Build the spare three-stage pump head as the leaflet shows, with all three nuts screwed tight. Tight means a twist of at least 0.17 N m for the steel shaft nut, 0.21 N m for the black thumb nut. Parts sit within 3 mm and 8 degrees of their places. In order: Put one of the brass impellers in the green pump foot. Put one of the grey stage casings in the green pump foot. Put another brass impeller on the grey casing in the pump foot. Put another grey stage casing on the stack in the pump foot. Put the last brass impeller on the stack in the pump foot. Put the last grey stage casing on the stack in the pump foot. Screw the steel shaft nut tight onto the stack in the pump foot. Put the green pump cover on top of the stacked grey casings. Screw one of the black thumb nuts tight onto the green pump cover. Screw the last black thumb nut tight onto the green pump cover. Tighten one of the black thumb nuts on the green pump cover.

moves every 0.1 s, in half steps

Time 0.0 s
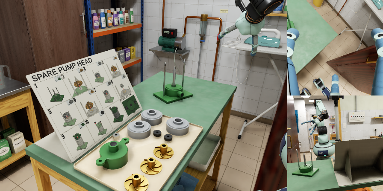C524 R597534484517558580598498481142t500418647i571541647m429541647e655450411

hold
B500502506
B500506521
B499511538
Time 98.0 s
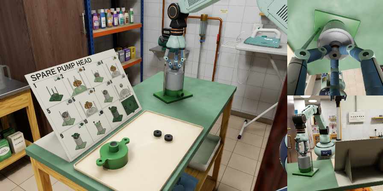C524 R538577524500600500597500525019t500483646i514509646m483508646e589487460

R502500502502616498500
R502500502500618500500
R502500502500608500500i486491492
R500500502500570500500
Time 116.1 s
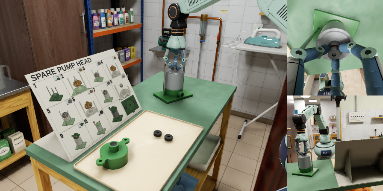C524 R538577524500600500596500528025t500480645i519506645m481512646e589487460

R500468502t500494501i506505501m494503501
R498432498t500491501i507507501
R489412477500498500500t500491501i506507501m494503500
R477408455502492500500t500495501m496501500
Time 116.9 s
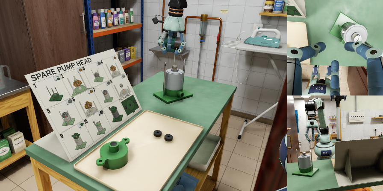C524 R527553503489599511581503558044t500470646i526515647m474515646e596468440

R451502385537422526500
R450510389541418522500
R450516391541412516500
R450520393540412508500
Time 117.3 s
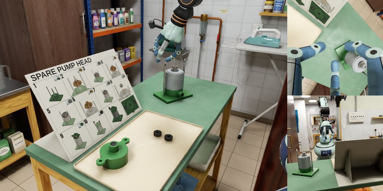C524 R515555479462589524532488594044t500470646i526515647m474515646e605458424

R448524393538408498500
R448526397537410490500
R448530399535410486500
R446534397535408484500
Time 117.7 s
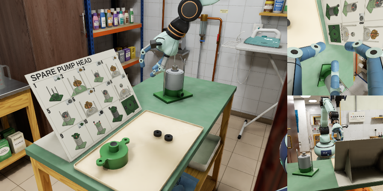C524 R504560455452585519465461585044t500470646i526515647m474515646e602458420

R446534395533408480500
R446536397528412474500
R446538399522414465500
R444542399519414457500
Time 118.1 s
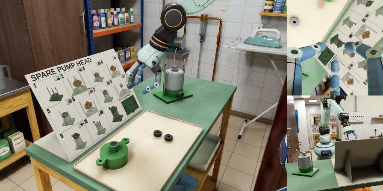C524 R492568432461592508414460532044t500470646i526515647m474515646e589465416

R444544401513418455500
R444550397507420452500
R446558401504428460500
R451562409502438470500
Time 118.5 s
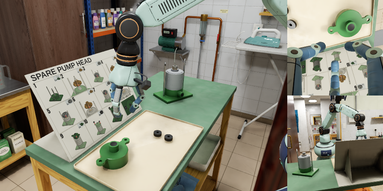C524 R480579409492600501404492473044t500470646i526515647m474515646e566485409

R466556432499460482500
R478548459498478494500
R491526481500490500500
R498506496
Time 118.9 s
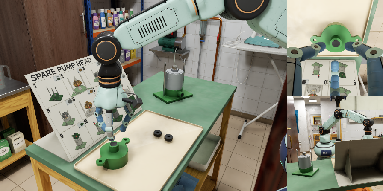C524 R476589399501600500411501453044t500470646i526515647m474515646e557498404

R500500500
hold
R498504500
R498524500
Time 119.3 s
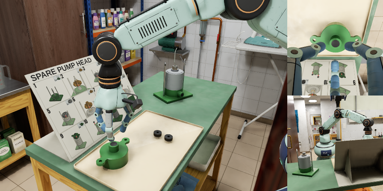C524 R475590399500600500412500453044t500470646i526515647m474515646e557498404

R498544500
R498548500500502502500
R500544500
R500532502498502500500
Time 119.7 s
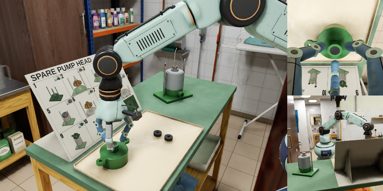C524 R475599399500600500411500454044t500470646i526515647m474515646e555502404

R500524502
R500512500
hold
R500500500
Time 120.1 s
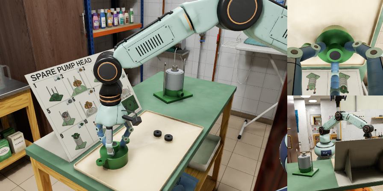C524 R475602399500600499411500455044t500470646i526515647m474515646e554504404

hold
Rt500506500i494497500m505498500
Rt500512500i489494500m510495500
Rt500512500i489494500m510495500
Rt500502500i497498499m502499500
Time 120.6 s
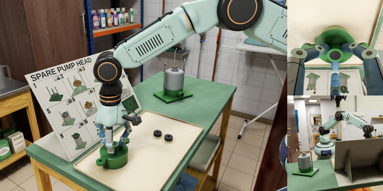C524 R475602399500600499411500455029t500478647i519512648m481511647e554504404

Rt500503497i495496496m503498497
Rt500507495i490493493m508495495
Rt500506496i491494495m507496496
Ri492495496
